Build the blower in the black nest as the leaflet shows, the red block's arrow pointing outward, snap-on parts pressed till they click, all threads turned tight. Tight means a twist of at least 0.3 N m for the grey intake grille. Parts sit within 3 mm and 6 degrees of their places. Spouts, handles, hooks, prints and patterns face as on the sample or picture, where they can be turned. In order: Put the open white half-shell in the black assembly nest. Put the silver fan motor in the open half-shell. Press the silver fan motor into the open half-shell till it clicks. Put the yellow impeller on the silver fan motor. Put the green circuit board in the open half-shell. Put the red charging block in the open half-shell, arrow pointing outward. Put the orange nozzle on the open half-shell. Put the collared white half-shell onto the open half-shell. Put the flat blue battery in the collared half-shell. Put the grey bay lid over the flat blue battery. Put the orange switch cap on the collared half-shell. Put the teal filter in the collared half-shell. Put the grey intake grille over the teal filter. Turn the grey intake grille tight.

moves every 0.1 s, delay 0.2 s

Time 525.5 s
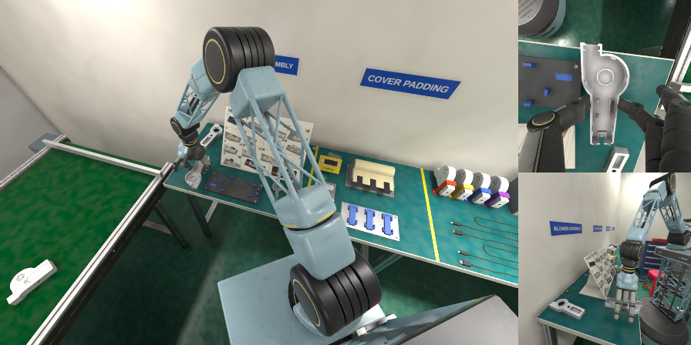C552 R427707420495600501406494534042t500466675i530595676m500531678r470595676e489552367

R536496487499532499500
R536496487500532499500
R536495487500532499500
R537495487500532499500
R537496488500532500500
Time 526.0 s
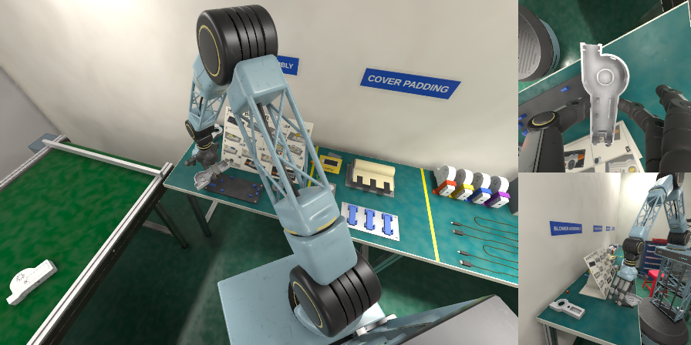C552 R447704414497600503444496583042t500466675i530595676m500531678r470594676e490542358

R536496488500532500500
R535496487500532500500
R534496488500531499500
R532499488501531499500
R528503490501529500500
